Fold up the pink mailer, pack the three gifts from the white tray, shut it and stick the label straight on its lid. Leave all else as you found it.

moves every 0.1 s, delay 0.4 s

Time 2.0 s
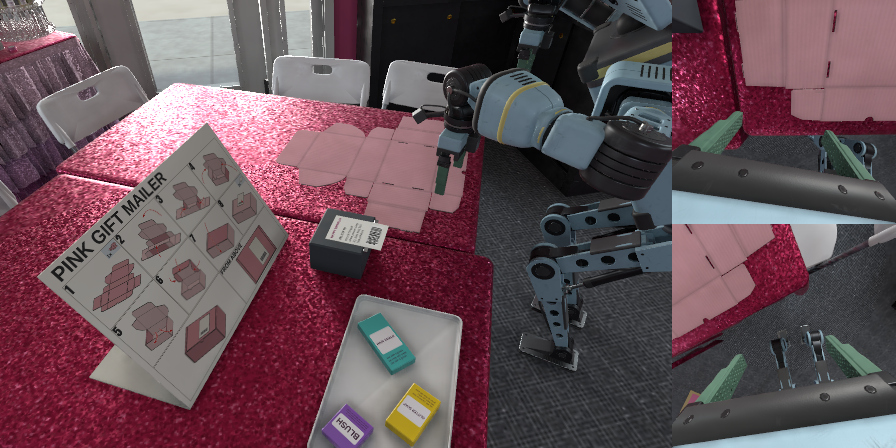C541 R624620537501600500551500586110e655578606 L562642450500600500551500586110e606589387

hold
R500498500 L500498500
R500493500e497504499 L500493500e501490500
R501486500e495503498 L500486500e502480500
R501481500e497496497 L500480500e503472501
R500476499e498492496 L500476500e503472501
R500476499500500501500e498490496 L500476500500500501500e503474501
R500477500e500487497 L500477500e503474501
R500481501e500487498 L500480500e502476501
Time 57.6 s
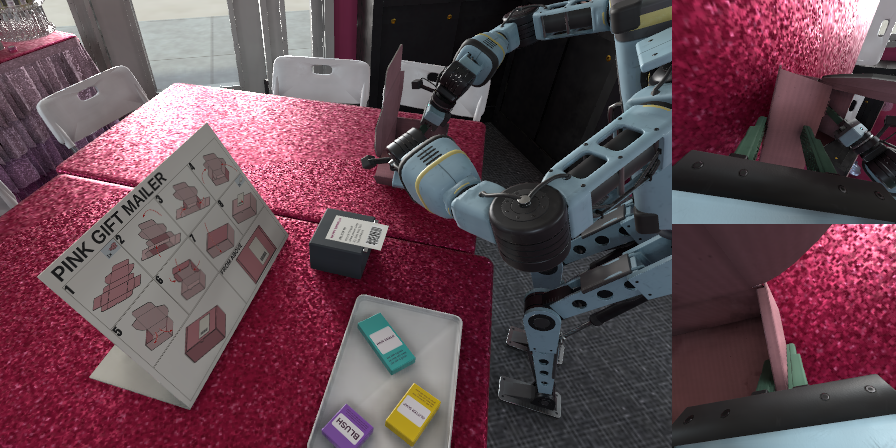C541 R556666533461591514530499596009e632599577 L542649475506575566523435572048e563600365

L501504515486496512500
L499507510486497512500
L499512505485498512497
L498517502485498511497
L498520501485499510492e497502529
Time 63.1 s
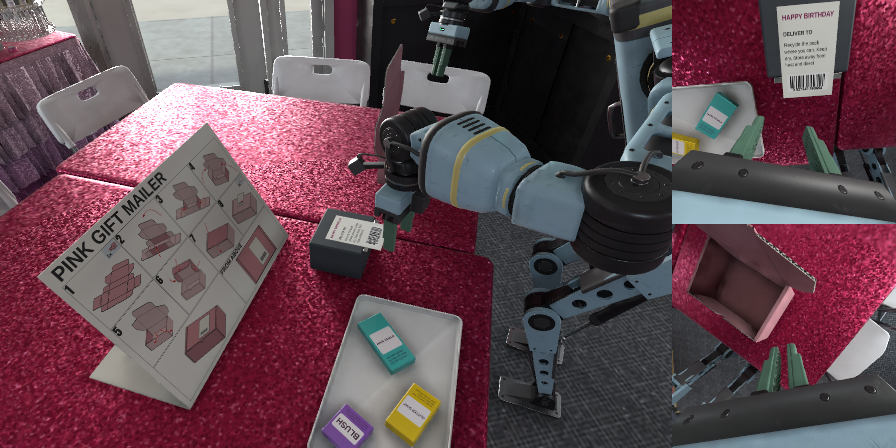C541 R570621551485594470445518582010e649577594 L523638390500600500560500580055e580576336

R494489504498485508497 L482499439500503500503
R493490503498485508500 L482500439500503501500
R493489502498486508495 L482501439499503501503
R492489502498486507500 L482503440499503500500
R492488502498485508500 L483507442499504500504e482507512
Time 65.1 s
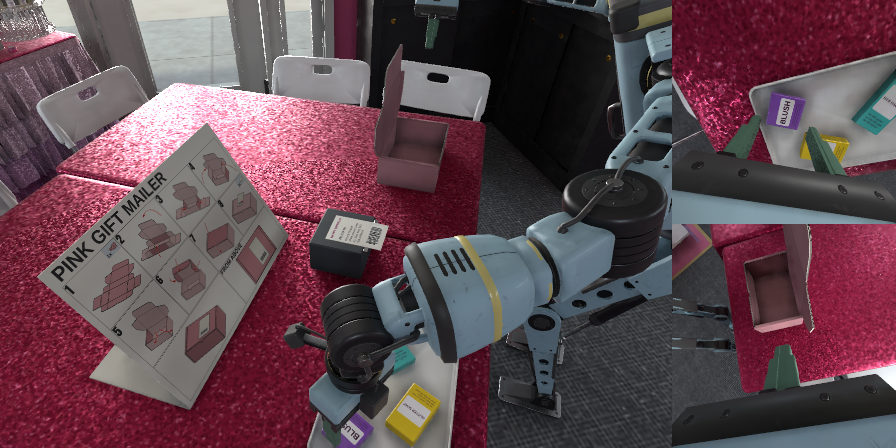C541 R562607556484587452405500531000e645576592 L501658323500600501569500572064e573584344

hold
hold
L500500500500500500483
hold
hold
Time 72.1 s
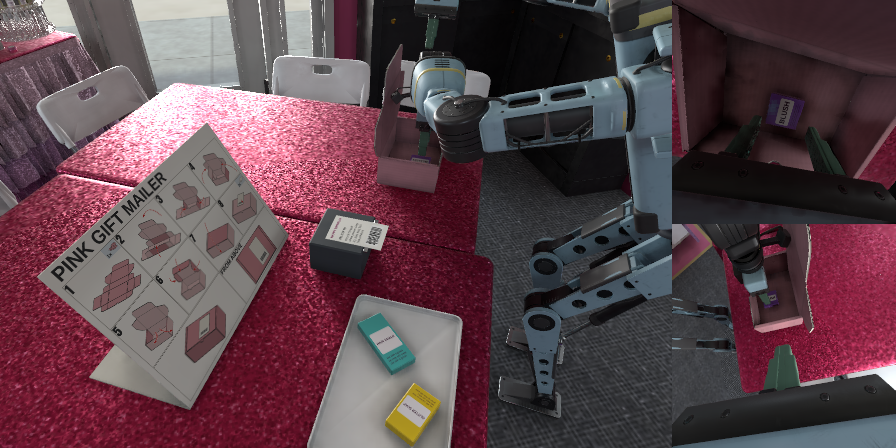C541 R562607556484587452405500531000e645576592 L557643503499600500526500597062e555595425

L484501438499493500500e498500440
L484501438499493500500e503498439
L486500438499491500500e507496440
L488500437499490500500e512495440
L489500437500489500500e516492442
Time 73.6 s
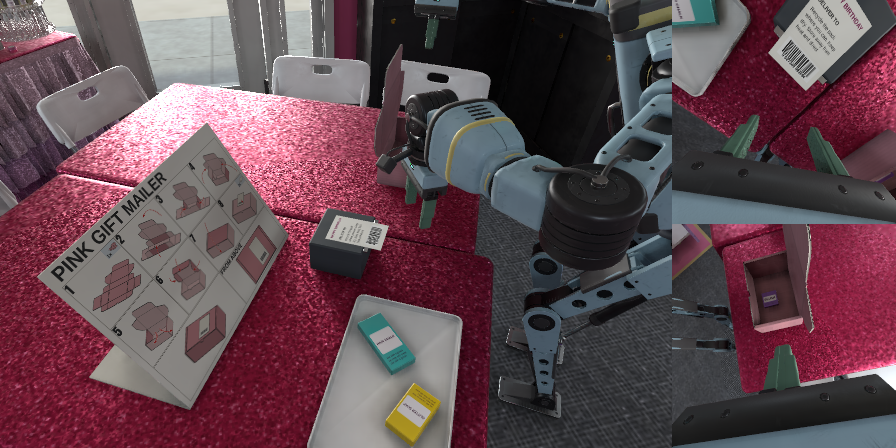C541 R562607556484587452405500531000e645576592 L537638407500600500473500596068e575580341

L490499437499489501503
L490499437499489501500
L490499437500490500500
L490499437500489500500
L490500437499489500500e513496494
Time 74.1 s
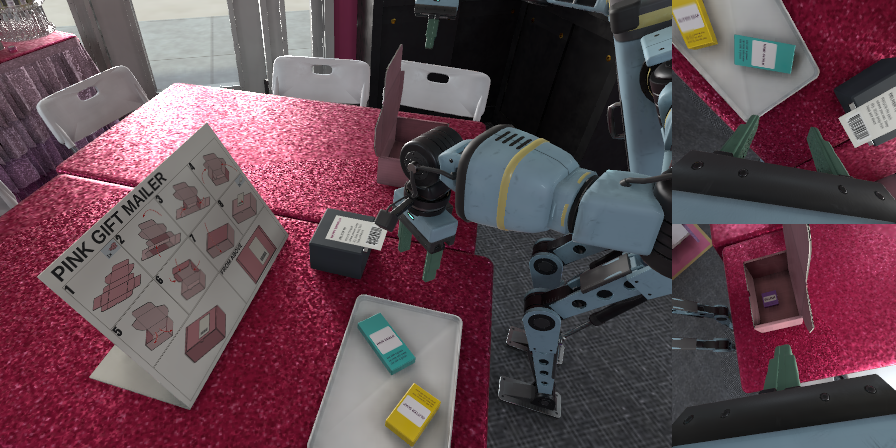C541 R562607556484587452405500531000e645576592 L531638376500600500456500590069e591569328

L490502437499489501500
L491506439499489501500
L493524449499487500500
L495538463499486500500
L497530480499490500500
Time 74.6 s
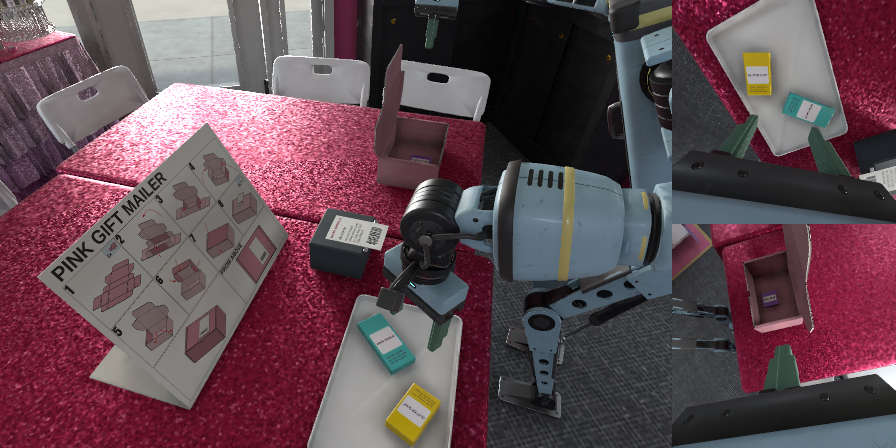C541 R562607556484587452405500531000e645576592 L525639340500600500437500578071e599565325

hold
L500501501
L500500501
L500502500500500500495
L502513502500499500500
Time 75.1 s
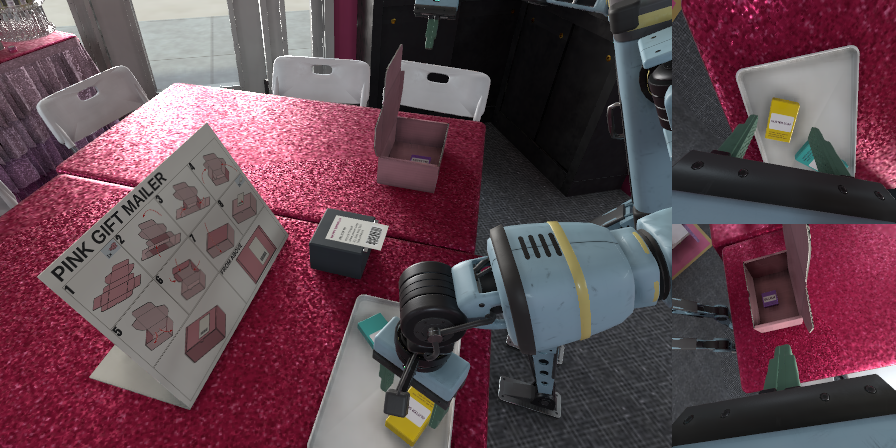C541 R562607556485587452405500531000e645576592 L523650326500600500425500566071e596568326

L505524503500498500500
L504528503
L502526500
L500520500
L500513499
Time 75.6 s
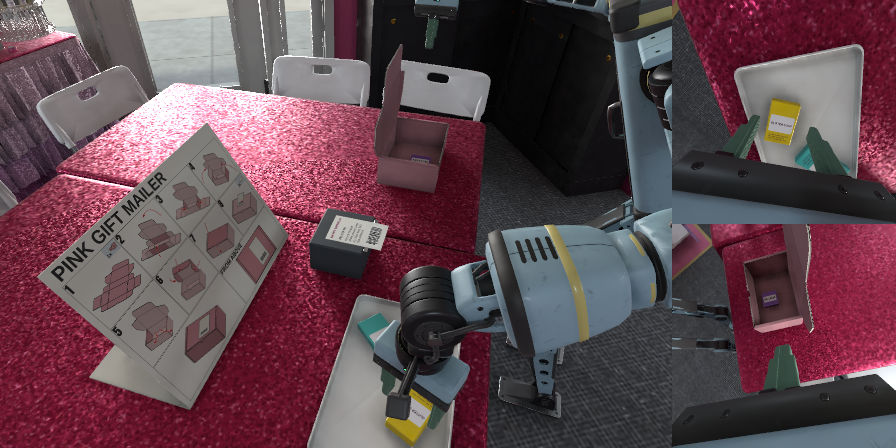C541 R562607556484587452405500531000e645576592 L524657327500600500424500565066e595569327

L500506500
hold
L500500500
L500500500500500501477
hold
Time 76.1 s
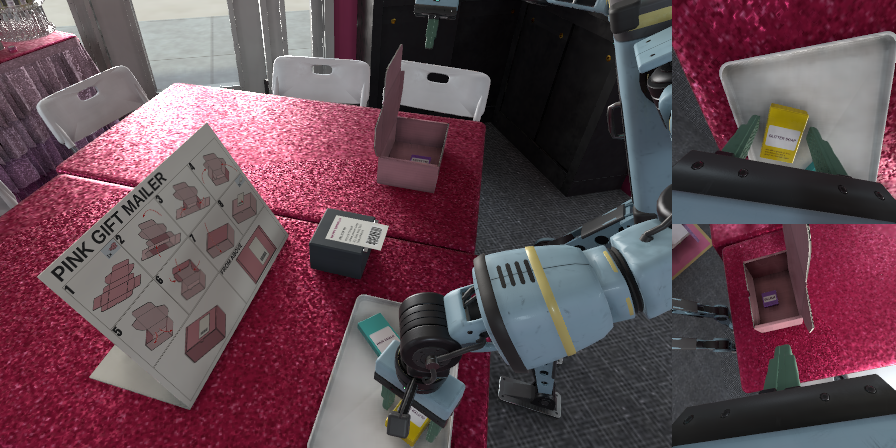C541 R562607556485587452405500531000e645576592 L524665327500600500424500565066e592572328

hold
hold
hold
hold
L500475501
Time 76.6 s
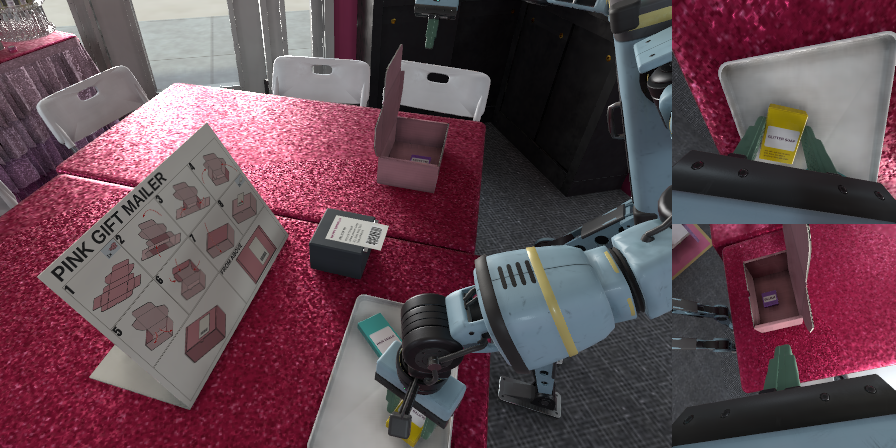C541 R562607556485587452405500531000e645576592 L524665327499600500424500565049e593572328

L500449502500501499500
L500437504500505500500
L502444511500509499500
L504463530501511499500
L506484550501512499500e504501498
L508497561500512500500
L508500562500511500500
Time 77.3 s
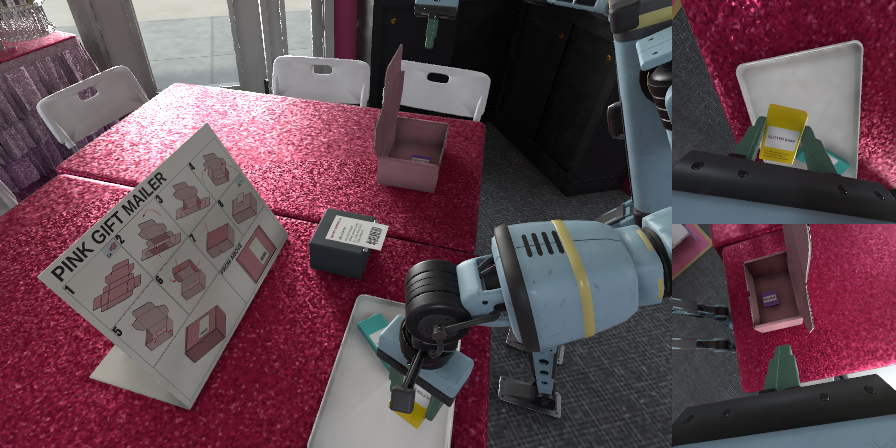C541 R562607556484587452405500531000e645576592 L525642329500600499429500570049e599564325

L509501562501511499500
L509501562501511499500
L509501562501511499500
L509501561501511499500
L509501561501511500500
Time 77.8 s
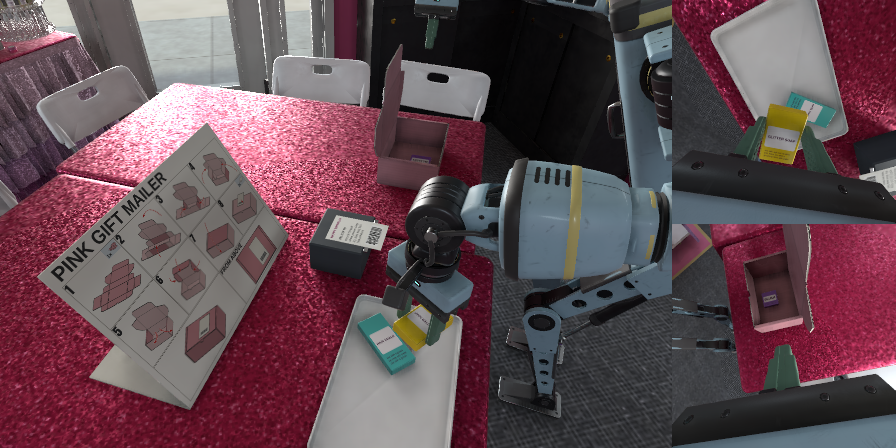C541 R562607556485587452405500531000e645576592 L529637359500600499446500584049e598566326

L510501562500511500500
L509501562500510500500
L509500562501511499500e465518529
L509500561501511499500
L509500561501511500500
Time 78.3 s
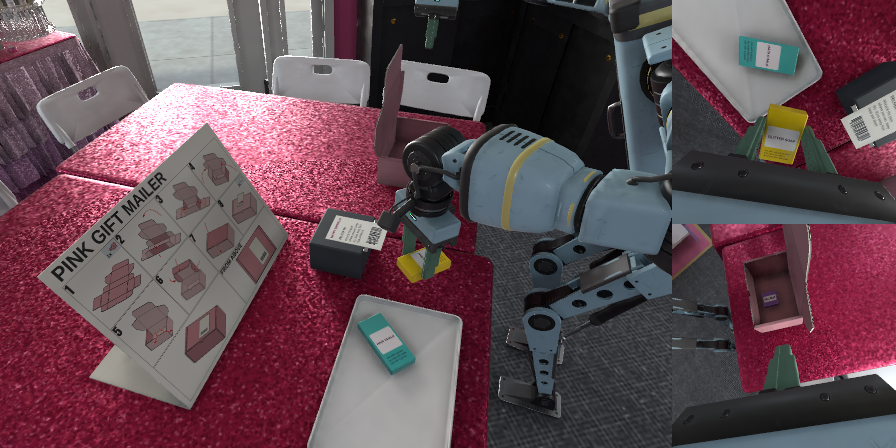C541 R562607556485587452405500531000e645576592 L534638388499600500462500592049e585574333

L510501561501511500500
L510501562500511500500
L510501561500511499500e470514550
L510501561500511500500e473511552
L509500561501510500500e477509555
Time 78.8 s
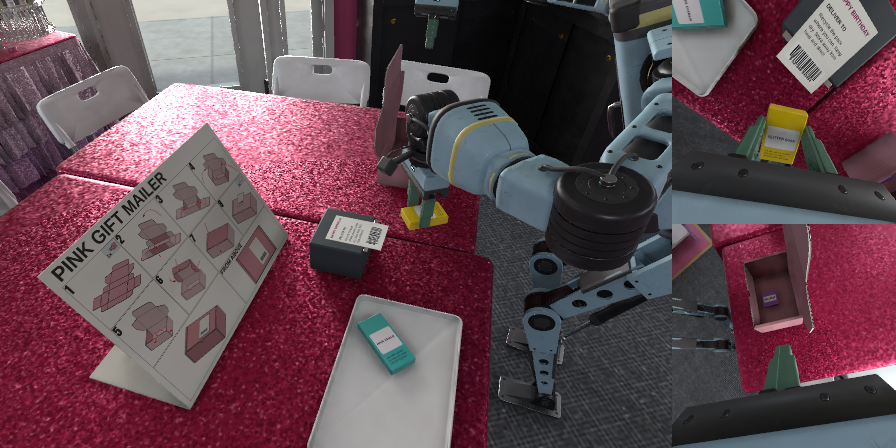C541 R562607556485587452405500531000e645576592 L540637421500600500482500598049e567584351

L509500561501511500500
L507500561501512500500
L505501561500512500500
L500501561500513500500
L495503560501514500500
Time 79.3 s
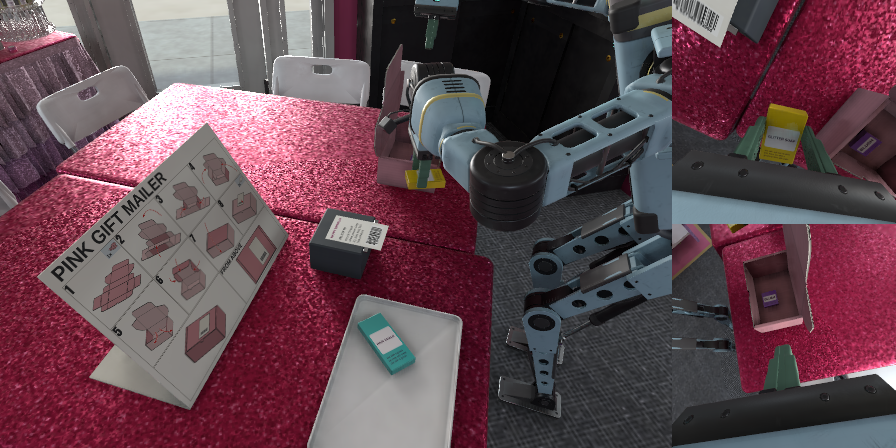C541 R562607556485587452405500531000e645576592 L545637454500600500501500600049e553590379

L489514551501512500500e502500549
L486524539501509501500e505503538
L490518521
hold
L499501499
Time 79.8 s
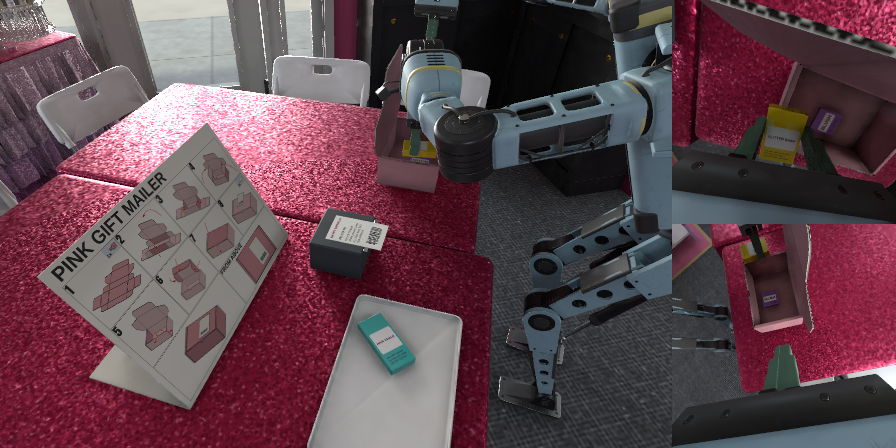C541 R562607556485587452405500531000e645576592 L545640488500600499527500596049e551592411

hold
hold
hold
L498518500
L497536500
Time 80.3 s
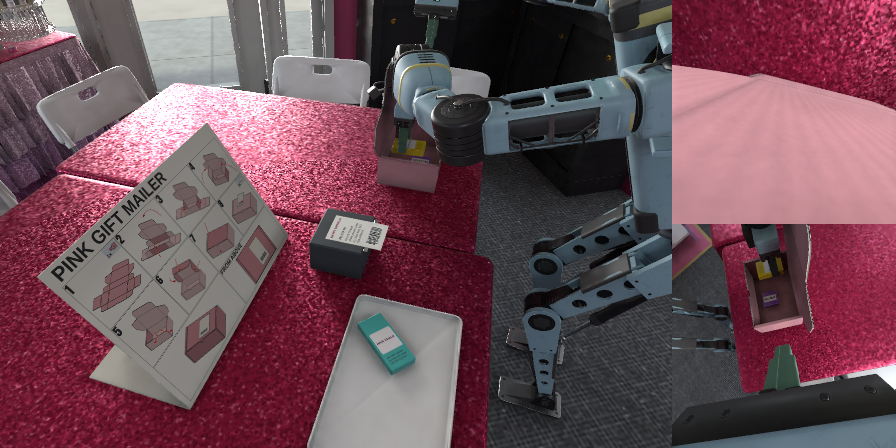C541 R562607556484587452405500531000e645576592 L542644494499600500531500595049e552593416

L498543500
L499537500
L500528499
L501519499500500500510
L500509500500500500507
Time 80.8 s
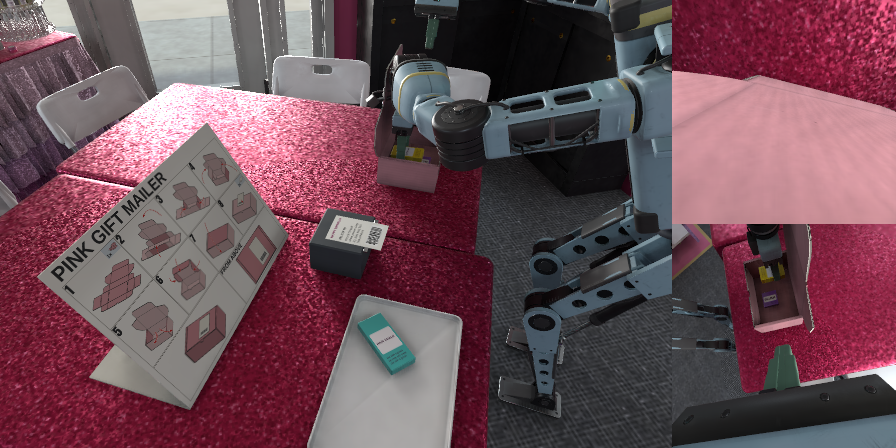C541 R562607556485587452405500531000e645576592 L541654494500600500531500595049e554599417

L500506500
hold
hold
hold
hold
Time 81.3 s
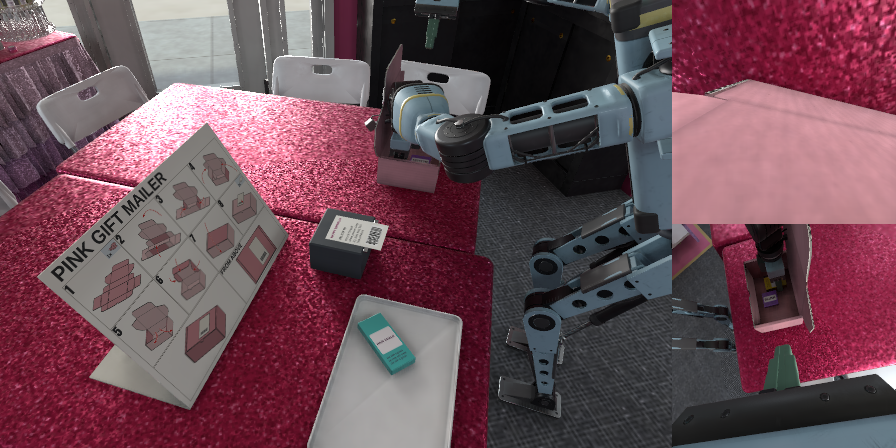C541 R562607556485587452405500531000e645576592 L541665494500600500531500595056e556603418

L500482500e495489498
L500463500500501500500e491480497
L504446499500504500500e489475495
L511443494500507500503e490476490
L512453476500509500500e490481474
L509470456500510499503e493488456
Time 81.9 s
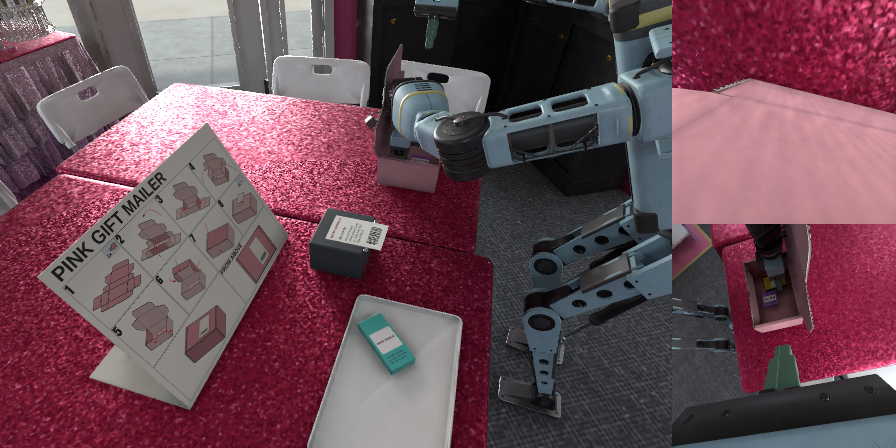C541 R562607556484587452405500531000e645576592 L541655494500600500532500595056e554599417

L506487441500510499500e497494442
L502495435500510500500
L495501433499509500500
L487500434499509500500
L483501434499509499503
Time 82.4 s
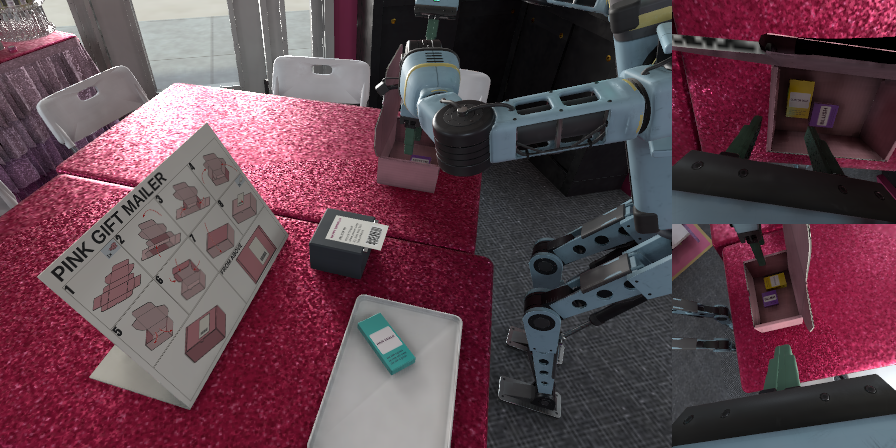C541 R562607556484586452405500531000e645576592 L546638477499600501546500589060e550590399

L482500434500509499500
L481500435500509500500e524485446
L481500435500509500500e526483451
L481500436500509500500
L482500435499509500503
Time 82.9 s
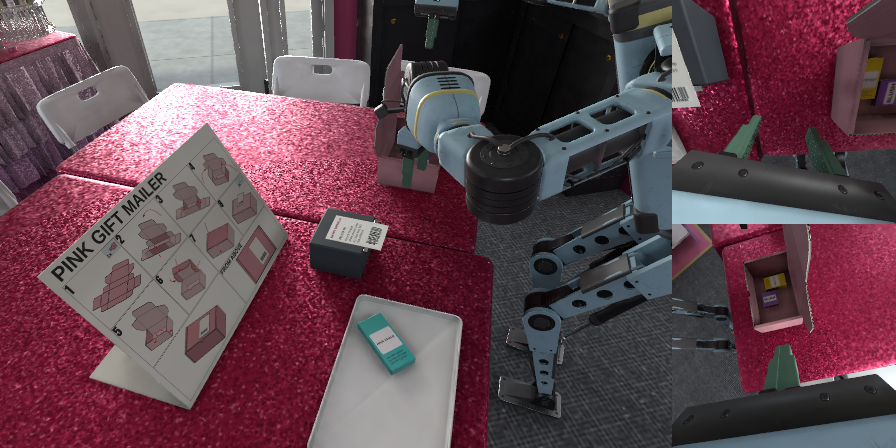C541 R562607556484587452405500531000e645576592 L540638442500600501560500580063e557587366

L482499435499509501500
L482499435500509501500
L482500435500509500500
L481500436500509500500
L481501436499509501500
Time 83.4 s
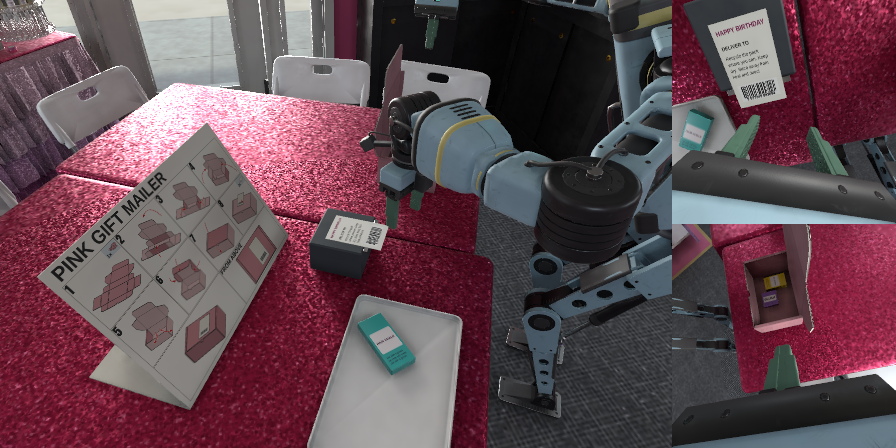C541 R562607556484587452405500531000e645576592 L528638405500600500574500567066e573579343

L483506437499509501503
L486524448499510500500
L490538461499510500500
L494530479499507500500
L498512493
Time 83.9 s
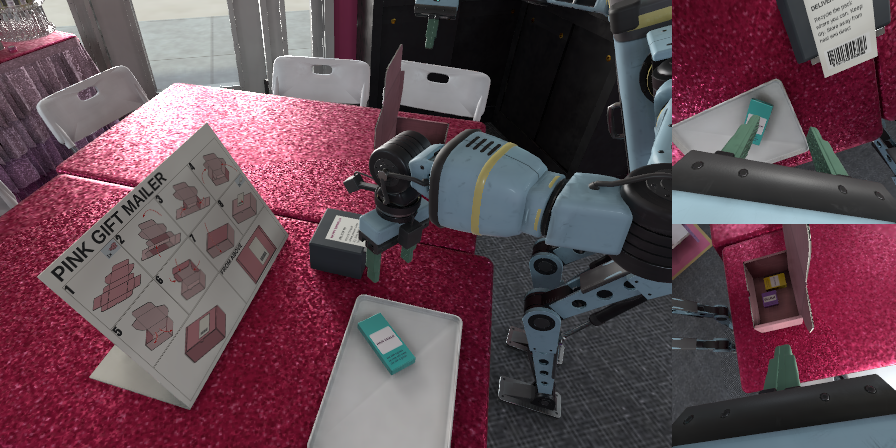C541 R562607556484587452405500531000e645576592 L518640371500600501584500554069e585574333

hold
hold
hold
hold
L502512501500499500495
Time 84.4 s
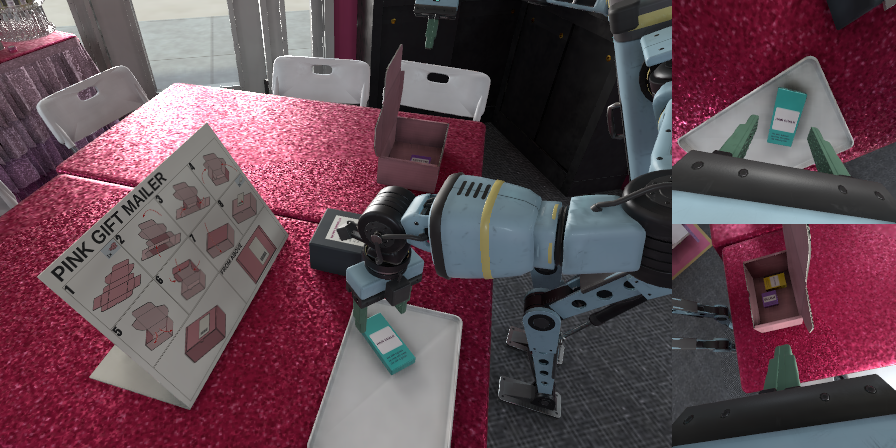C541 R562607556484587452405500531000e645576592 L516650364500600500588500547069e585575333

L503524501
L503530500
R500500500 L501527500
L500520500500500501500
L500513500
hold
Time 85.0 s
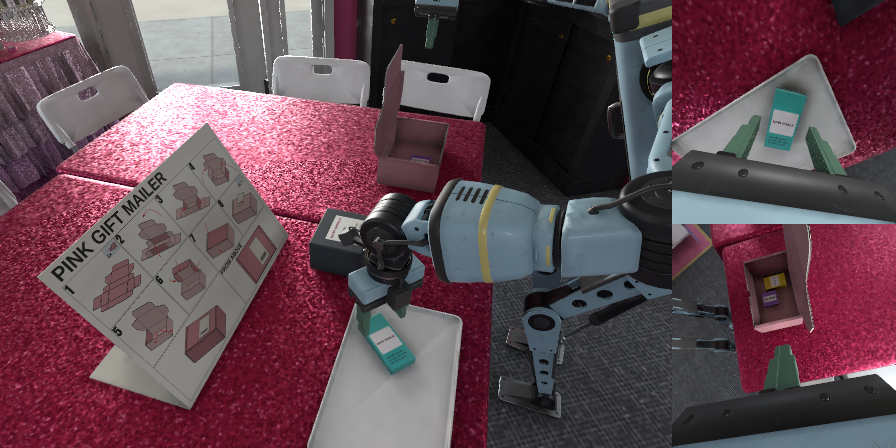C541 R562607556485587452405500531000e645576592 L517658364500600500588500548064e584577334

hold
hold
L500500500500500500477
hold
hold
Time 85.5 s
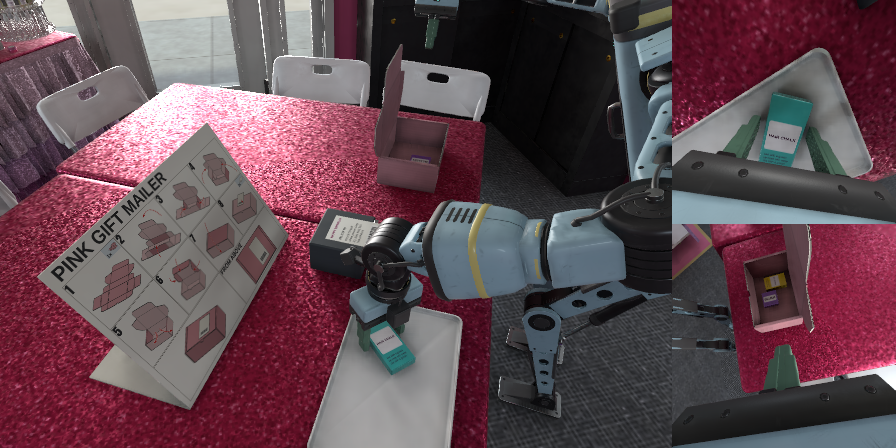C541 R562607556484587452405500531000e645576592 L517665364500600500588500548064e583579335

hold
hold
hold
hold
hold
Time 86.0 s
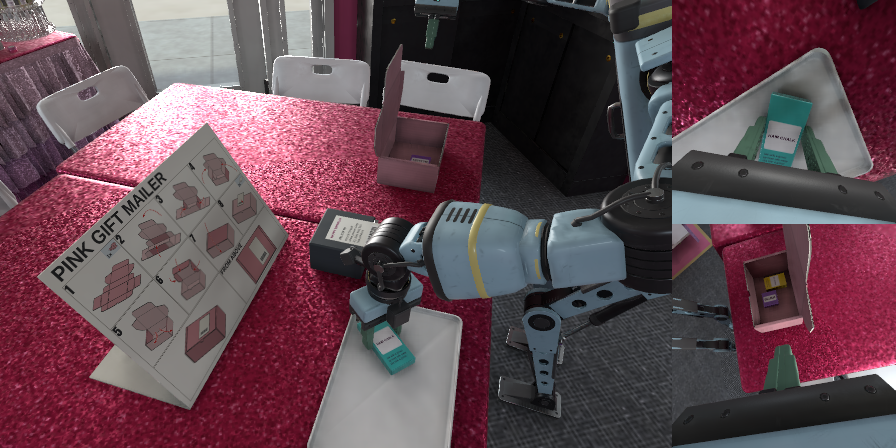C541 R562607556484587452405500531000e645576592 L517665364500600500588500548049e583579335

L499474501
L500447502500498500500
L501436506500495500500
L504444514501493499500
L508464533501492499500
L513485552500491499500e488501507
L516498562500491499500
L516499563500492500500
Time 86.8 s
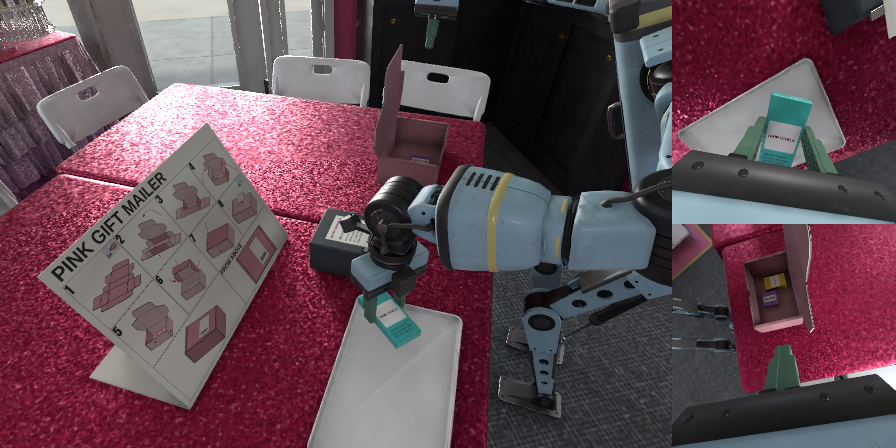C541 R562607556484587452405500531000e645576592 L518639368499600501584500555049e587573331

L518502563500492499500
L518501563501492499500
L517501563501492500500e473511527
L517500562500492500500
L517500562500492500500
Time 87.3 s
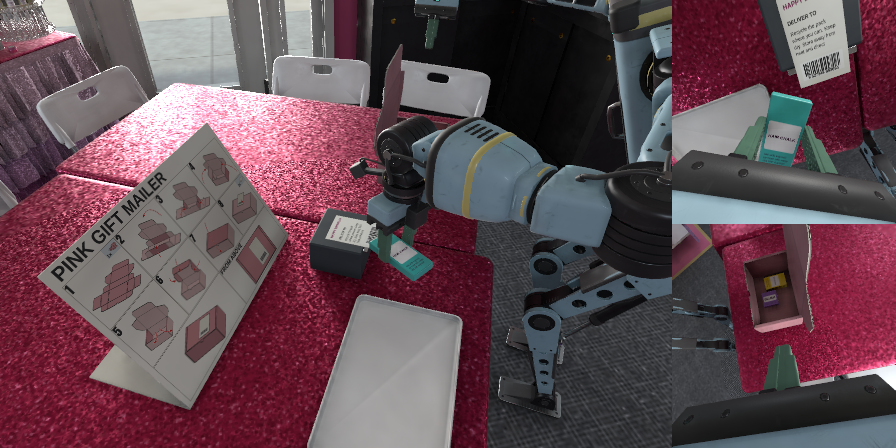C541 R562607556485587452405500531000e645576592 L528637400500600500574500567049e578577338

L518501563501492499500
L517501563501492499500e473512544
L517500562500492500500
L517500562500491500500
L518500562500491500500
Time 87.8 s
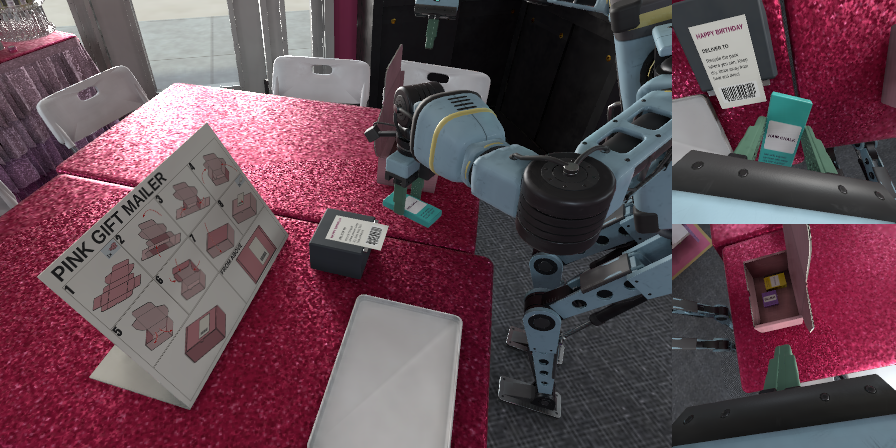C541 R562607556485587452405500531000e645576592 L536637430500600500565500576049e563584356

L516500562500492500500
L515500562500493500500e489505559
L512501563501493500500e493502560
L509501563501493500500e498502561
L508501563500493500500e504501563
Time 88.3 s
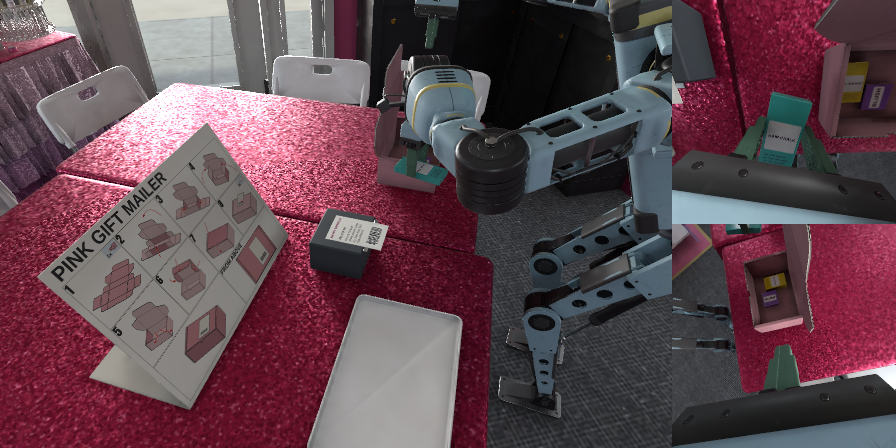C541 R562607556485587452405500531000e645576592 L546637466500600500551500586049e552590385

L507501563500493500500e509499563
L507501563501493500500e513497562
L506503561501493500500
L501513553501494501500
L496523541501495501500
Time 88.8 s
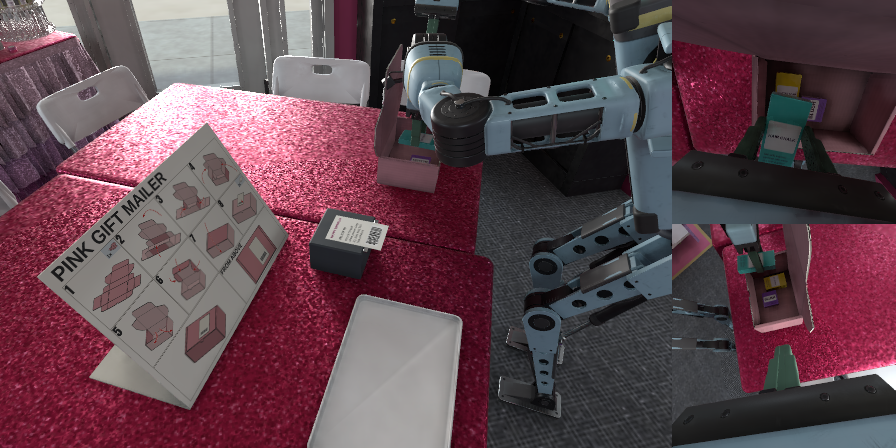C541 R562607556485587452405500531000e645576592 L551638500500600499539500592049e552590419

L495519523
hold
hold
hold
hold
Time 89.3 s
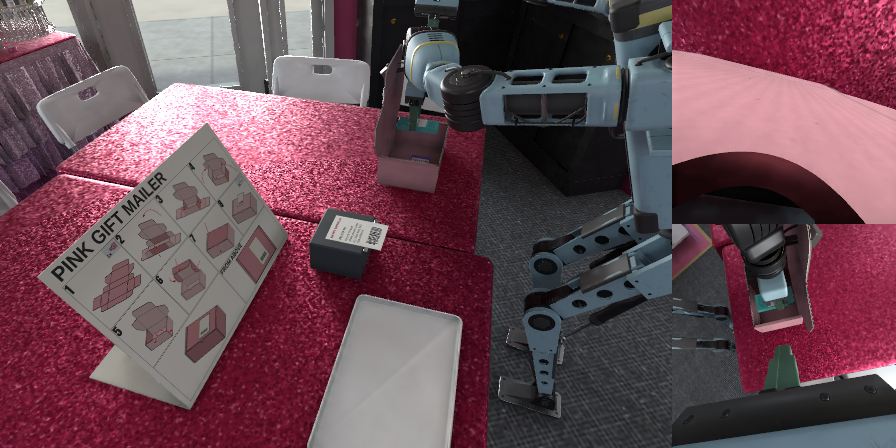C541 R562607556485587452405500531000e645576592 L552644521500600500531500595049e562591444

hold
L500519500499500500500
L501537501
L502543500
L500537500
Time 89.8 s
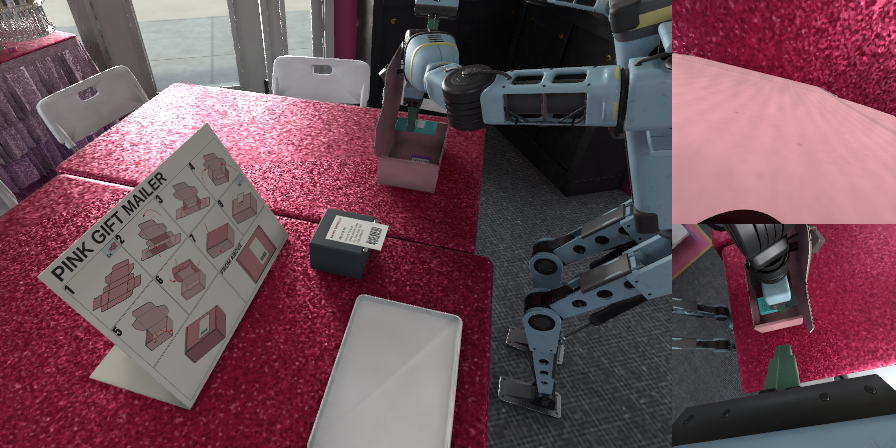C541 R562607556484587452405500531000e645576592 L551644521500600501531499595049e562591444

L500528499
L500518500500500500510e504505502
L500509500500500500507e501500500
hold
hold
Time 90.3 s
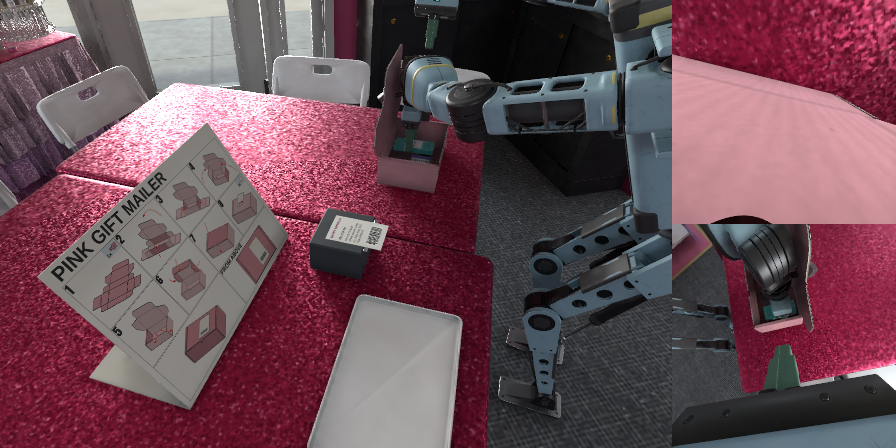C541 R562607556485587452405500531000e645576592 L552663522500600500531500595049e566600446

hold
hold
R488497496 L500483500
R476493492 L501464500501501500497
R471491489 L504450499503507501500
R471492490e473490483 L508446495505513502500
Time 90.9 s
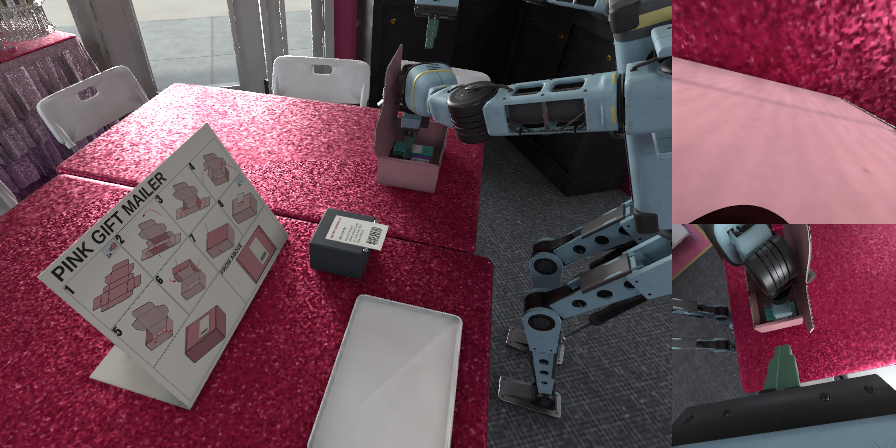C541 R562607556484587452405500531000e645576592 L552665522500600500531500595056e567600446

R472491490 L505449483506517503500
R472491490 L499458469506518503495e476484456
R473493487 L492469456506518503500e477488445
R475494483 L488477449506518503500e481492439
R480497478 L487481446505517502500
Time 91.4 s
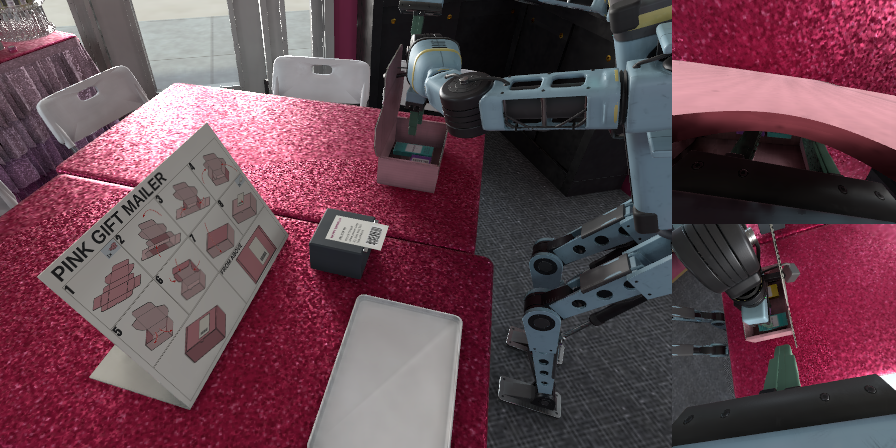C541 R548602552485586452405500531000e631572584 L554641518497600507546496589053e558591437

R484499474 L486481446505517502495
R488499472 L486481445506517502500
R489500471 L486481446506517503500
R490500470 L484481449506518503500
R490500470 L482481456506519503497e509488448
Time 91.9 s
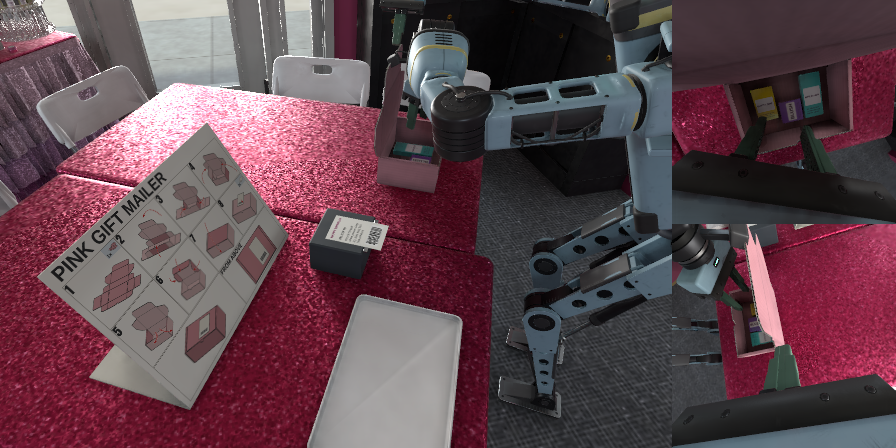C541 R535600540485587452405500531000e619569573 L547627489495598520575490566043e549587405

R491499470e489496485 L482485471507521504500
R491499471e490495485 L482489487508523505500
R491498471 L481492497508524504500
R492499470 L479492501508525504500
R492497470 L479491502509525505500
